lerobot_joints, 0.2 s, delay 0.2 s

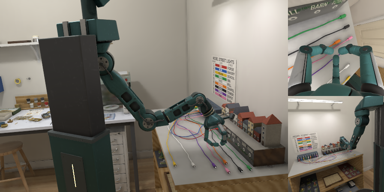R joints 57 27 89 -6 -80 129, 280 -482 66, -43 -40 -81, -88 37 29, 15, tips 0 -16 137, 13 8 137, -14 8 137. Torso joints 666. Base. Camera -766 -664 572, 85 47 -24, 47 -88 -7
{"j1.pos": 56.8, "j2.pos": 26.5, "j3.pos": 89.3, "j4.pos": -5.9, "j5.pos": -79.9, "j6.pos": 129.3, "grip.pos": 10, "thumb_x.pos": 0.0, "thumb_y.pos": -15.6, "thumb_z.pos": 136.9, "index_x.pos": 13.5, "index_y.pos": 7.8, "index_z.pos": 136.5, "middle_x.pos": -13.7, "middle_y.pos": 7.9, "middle_z.pos": 136.6, "t1.pos": 666.0, "forward.pos": 0.0, "left.pos": 0.0, "turn_left.pos": 0.0}

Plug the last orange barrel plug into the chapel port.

{"j1.pos": 57.8, "j2.pos": 26.8, "j3.pos": 88.8, "j4.pos": -6.6, "j5.pos": -79.8, "j6.pos": 130.4, "grip.pos": 10, "thumb_x.pos": 0.0, "thumb_y.pos": -15.6, "thumb_z.pos": 136.9, "index_x.pos": 13.5, "index_y.pos": 8.2, "index_z.pos": 136.7, "middle_x.pos": -13.9, "middle_y.pos": 8.1, "middle_z.pos": 137.1, "t1.pos": 666.1, "forward.pos": 0.0, "left.pos": 0.0, "turn_left.pos": 0.0}
